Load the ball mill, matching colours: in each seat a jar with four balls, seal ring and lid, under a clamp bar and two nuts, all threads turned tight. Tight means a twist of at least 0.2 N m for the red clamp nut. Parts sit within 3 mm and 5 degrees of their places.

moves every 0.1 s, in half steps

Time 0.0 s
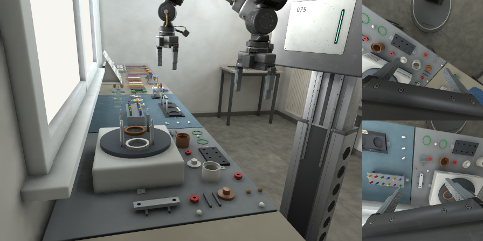C519 R486530523500600500557500418110e513429570 L559539448500600500557500418110e584444397

hold
R500494500 L500494500
R500480500e500480500 L500480500e500480500
R502462499e500462500 L500462500e500462500
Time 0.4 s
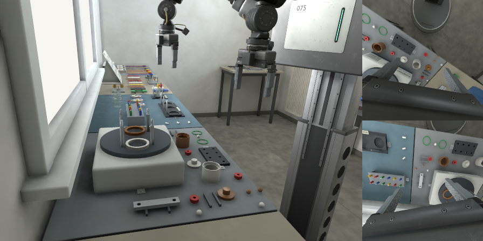C519 R486528523500600500557500418110e514427570 L559537448500600500557500418110e584442397

R502452499e500454500 L502452499e500454500
R502452499e500456500 L503454501e500456500
R500458500e500458500 L500458500e500458500
R500474500e497470499 L500474500e498470501
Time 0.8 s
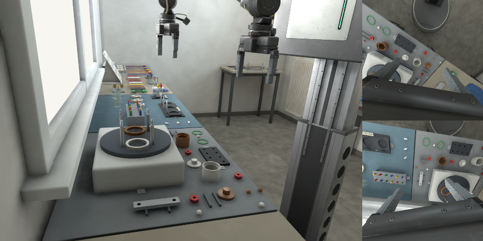C519 R486518523500600500557500418110e514418570 L559526448500600500557500418110e584433397

hold
hold
hold
hold
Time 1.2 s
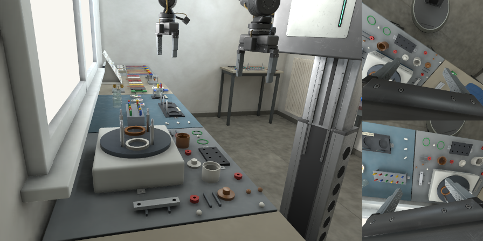C519 R486518523500600500557500418110e513416570 L559526448500600500557500418110e584431397

hold
B500500496
B500500483
B500500465
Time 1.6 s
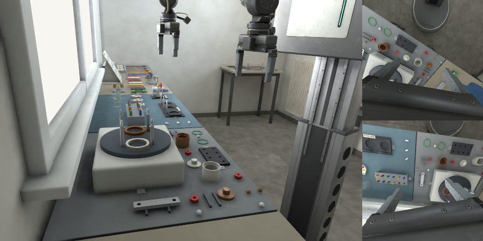C519 R487517527500600500555500416110e515416572 L558526450500600500555500416110e582431398

R500500506 B500500449
L498498507 B500500441
R501500508 B500500443
B500500455
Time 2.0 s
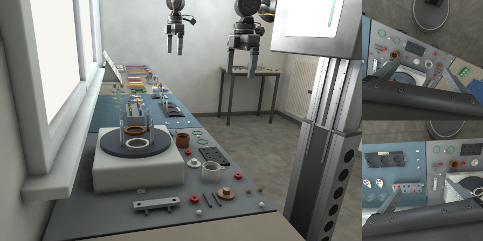C519 R493518551500600500542500409110e528416592 L552526464500600500542500409110e567431409

B500500472
R501498489 B502500489
R500498487 L501502489 B511500495
B524500491
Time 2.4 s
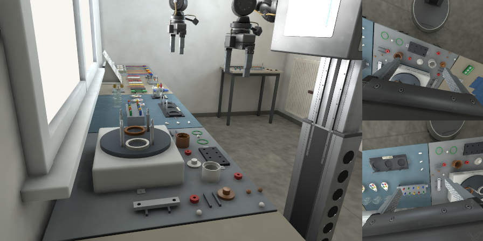C519 R495517558499600500536500407110e532416597 L548526467499600500536500407110e560431413

B538499483
B550499476
R487508504 L489504504 B557499474
B561499473
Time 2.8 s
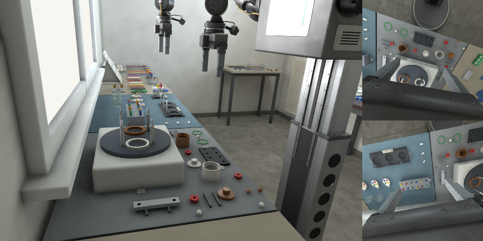C519 R480518560500600500531500405110e520416597 L528526467500600500531500405110e537431411

B560498472
R506496498 B555499474
B548499479
B537499484
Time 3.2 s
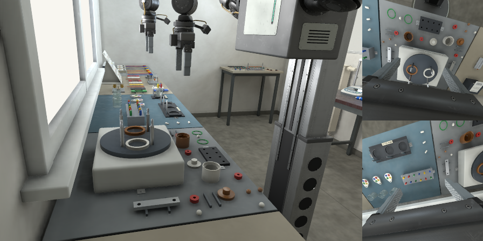C519 R461518564500600500523500403110e506416598 L501526468500600500523500403110e508431412

R504498499 L504498501 B524500488
hold
R510494499
hold
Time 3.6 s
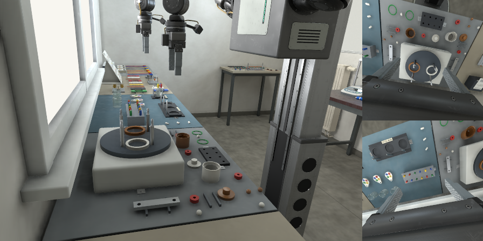C519 R459518565500600500522500402110e502416598 L497526468500600500522500402110e501431412

hold
hold
hold
hold
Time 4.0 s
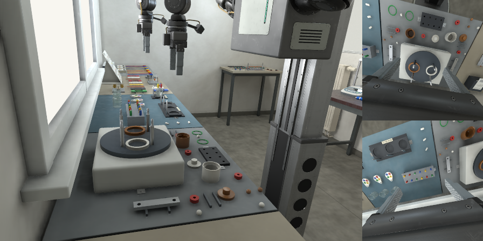C519 R459518565500600500522500402110e502416598 L497526468500600500522500402110e501431412

hold
hold
hold
R501500502
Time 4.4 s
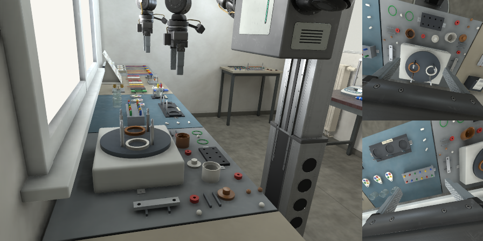C519 R459517565500600500522500402110e502416598 L498526468500600500522500402110e501431412

R499500509
R499498517499500503500
R502496527
R509494533499500503500
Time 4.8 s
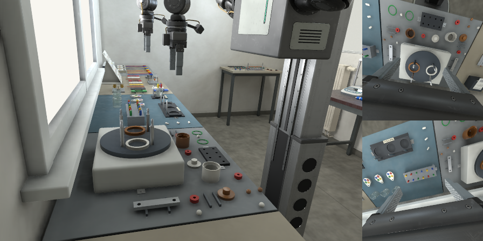C519 R459517570499600499522500402110e504417601 L498526468500600500522500402110e501431412

R511494539497500503500e530500528
R511496545497500505500e537502534
R512498549497500505500e540508539
R516504549495500504500e545516546
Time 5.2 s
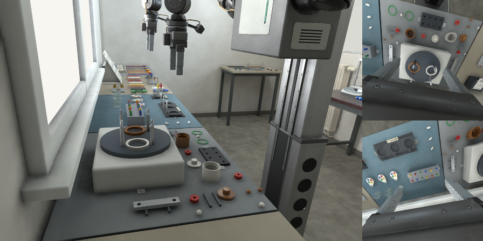C519 R462516578496600497522498402110e512418608 L498526468500600500522500402110e501431412

R521508550493498504500e550522549
R525514549491496505500e552528550
R529520543491494505500e552536550
R531528536489492506500e552546548
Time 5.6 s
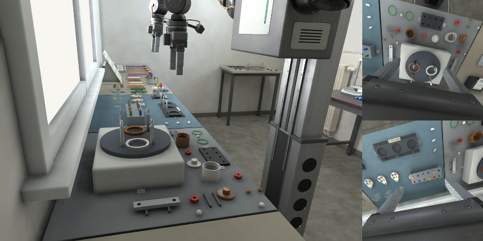C519 R468520589492599489526492404110e523424619 L498526468500600500522500402110e501431412

R532538525487490504500
R532546513485486505500
R530552496485482505500
R529558480483478506500e533584536
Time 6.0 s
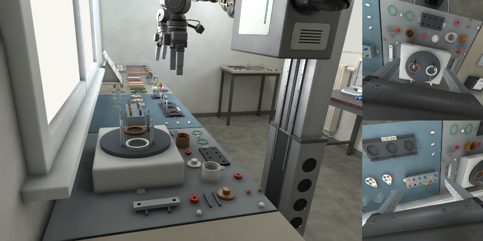C519 R474530590490597477537482409110e533438628 L498526468500600500522500402110e501431412

R525560462481476506500e521592527
R521562442479470507500e511600520
R515562425480466509500e499606511
R509558406478460511500e486604502
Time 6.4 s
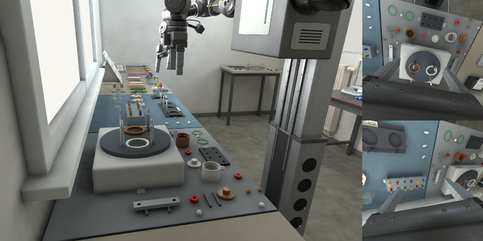C519 R478543577491591460558472423110e536458633 L498526468500600500522500402110e501431412

R506552391479456513500e469598489
R504542379480452515500e457590478
R502532367480446517500e443588466
R502522365482444521500e433576457
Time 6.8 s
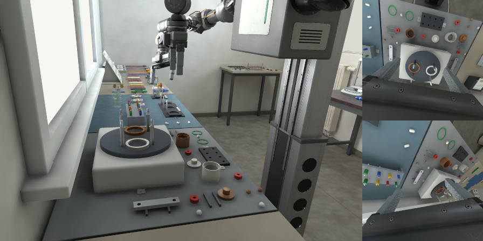C519 R478551555498585447581471449110e527478629 L498526468500600500522500402110e501431412

R502512360483440525500e424564447
R505502363487438525500e417546441
R510494370490436527500e412532432
R515490379493434530500e410516426
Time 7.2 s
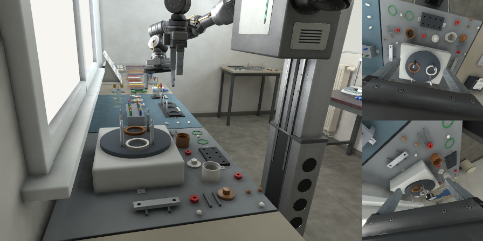C519 R480552523510579440599488501110e509489616 L498526468500600500522500402110e501431412

R520488388494430532500e411504422
R522488402496428533500e412486418
R524488418501428534500e415470416
R522488434505430534500e421458414
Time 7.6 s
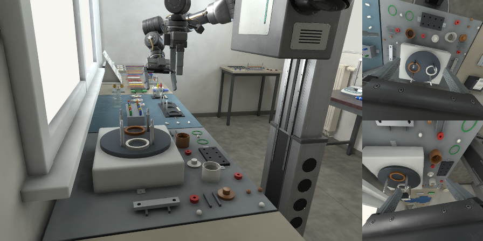C519 R484550503521583448585511551110e491487599 L498526468500600500522500402110e501431412

R518488448507430534500e430450416
R513488462509432533500e439440419
R506490475510438530500e449436422
R499490485512440530500e459436427
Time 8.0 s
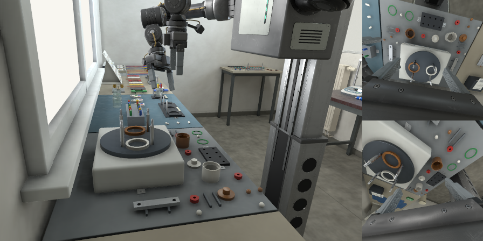C519 R486548495521591465547522586110e477475582 L498526468500600500522500402110e501431412

R494490496516444529500e465434427
R491490503517450526500e471430432
R486490509516454524500e481432441
R480486511516458522500e487434447
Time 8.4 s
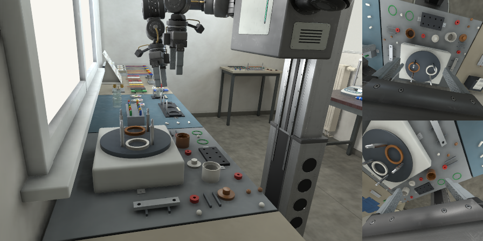C519 R483546496513598482509517598110e471461568 L498526468500600500522500402110e501431412

R482490514517462520500e491442448
R480486515514468516500e498446454
R482488514513474515500e499454465
R484488514513478513500e500462468
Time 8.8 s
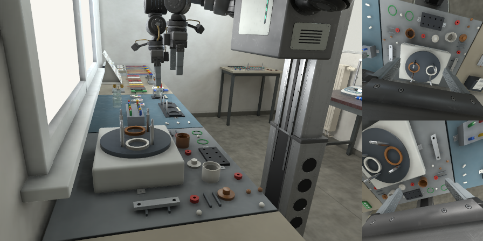C519 R479543499504600495485505599110e470449559 L498526468500600500522500402110e501431412

R487490511509484510500e501472477
R490492508506488506500e502476487
R494494506506492504500
hold
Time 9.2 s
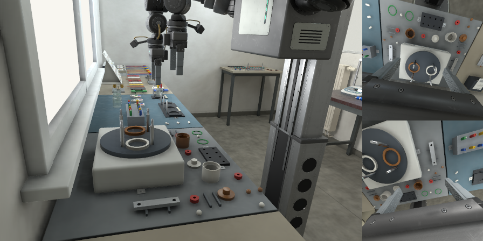C519 R477542501500600500477500597110e470444555 L498526468500600500522500402110e501431412

hold
L499500498500498500500
L497504492500486500500
L495506485500472500500
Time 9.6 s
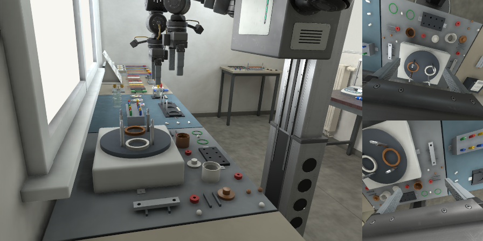C519 R477542501500600500477500597110e470444554 L497527467500600500528500404110e501432411

L498508473500456500500
R499500498 L501510464500442500500
L501514453500426500500
L501514447500412500500
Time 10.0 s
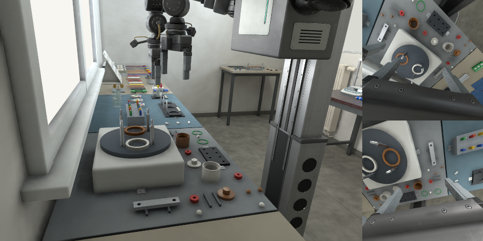C519 R477542501500600500477500597110e470444554 L497529459500600500569500427110e501435404

L503516444500406500500
L502516442500404500500
L502516442500406500500e510510446
L502516442500406500500e515490455
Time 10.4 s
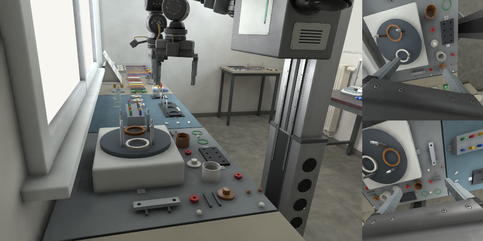C519 R477542501500600500477500597110e470444554 L497533447500600500599500488110e502439392

L503514444500406500500e517490455
L503514444500404500500
L503514444500406500500
L502516442499406498500
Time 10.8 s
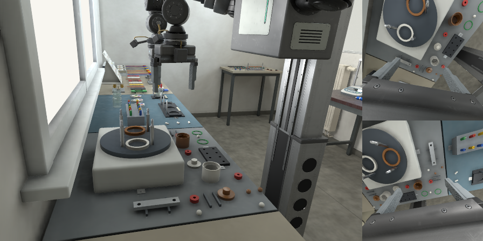C519 R477542501500600500477500597110e470444554 L498536435500600501583500555110e505440381

L502516442499404498500
L502516442500404500500
L503516444498406501500e521514455
L503514444498408501500e524508456
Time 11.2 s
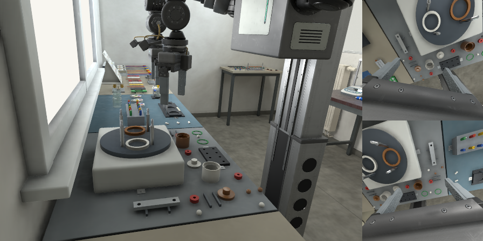C519 R477542501500600500477500597110e470444554 L498539422500600500528500596110e509445370

L501512453500418500500
L501512460500432500500
L501508470500448500500
L501506478500464500500
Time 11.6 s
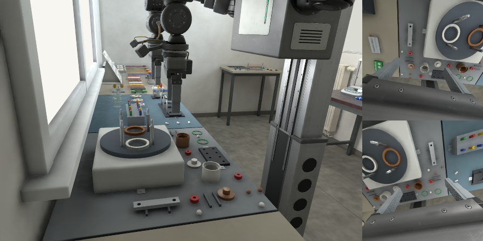C519 R477542501500600500477500597110e470444554 L498542414500600501482499598110e514447362

L501502489500480500500
hold
hold
hold
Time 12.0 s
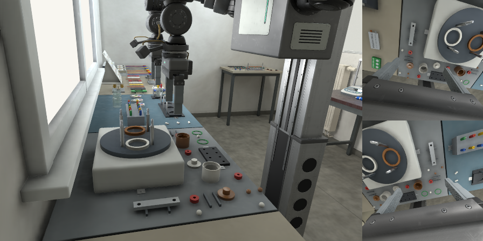C519 R477542501500600500477500597110e470444554 L498542414500600501476499597110e514448360

hold
hold
R508512497500500500468 L508510504500500500468
R518528496497500499500 L516522510
R528544495 L524538515
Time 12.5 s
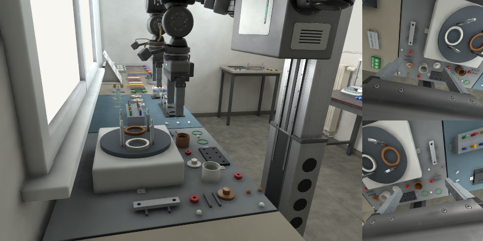C519 R478543501500600500477500597110e470446554 L499543414500600500477500597105e514449361

R535558493500500500500 L532550519
R545574489 L541562522
R554588486 L549572526
R558592485e496580455 L551576527
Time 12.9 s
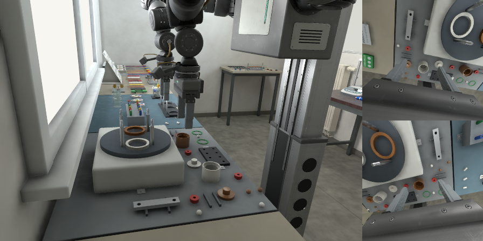C519 R486557499500600500477500597078e468460547 L506555418500600500477500597078e510461365

R558592485e501582453 L552576529e481568538
R557592487500498500500e506586456 L552576529
R557592487e510588461 L552578531
R549580488 L550576530
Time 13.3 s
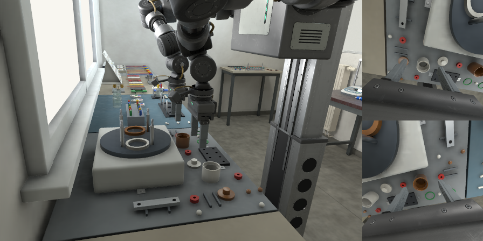C519 R500579495501600500476500597078e469478537 L519573425500600500477500597078e507476372

R541566491 L549574528500498500500
R531548492 L544566525
R523534494 L537556522
R510516499 L528540514
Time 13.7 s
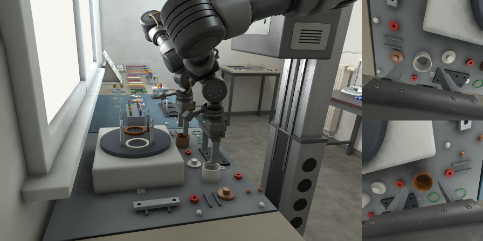C519 R507590494500600500476500597078e472489533 L527586430500600500476500597078e508492379

R504506499 L520528510
R500500500 L511514507
hold
hold
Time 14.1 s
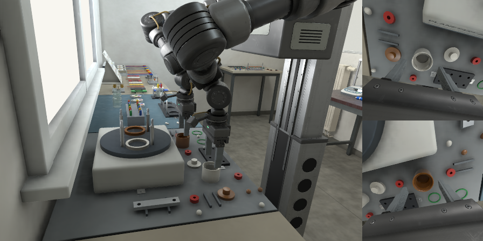C519 R507591493500600500476500597078e472490533 L531591432500600500476500597078e509496380

hold
hold
R498516501
R496534501
R498544501
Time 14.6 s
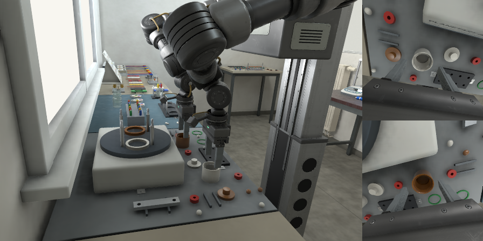C519 R507595493501600500476500597078e473493533 L531591432500600500476500597078e509496380

R498542501
R500534500
R500522500e509522508
R500510500e505514509
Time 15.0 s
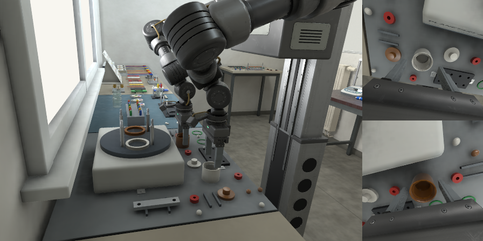C519 R507602493501600500476500597078e475498534 L531591432500600500476500597078e509496380

hold
hold
R500498500498500501462
hold
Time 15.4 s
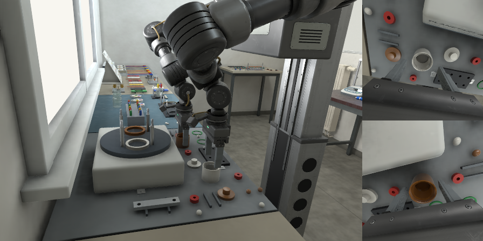C519 R507602493500600499476501597078e475499535 L531591432500600500476500597078e509496380

hold
L500500500
hold
hold
R500498500
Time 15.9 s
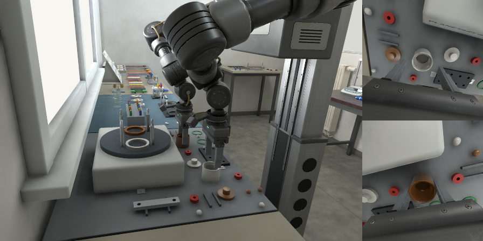C519 R507602494500600499476501597059e475499536 L531591432500600500476500597078e509496380

R499486498
R497468499
R495446497
R494428496
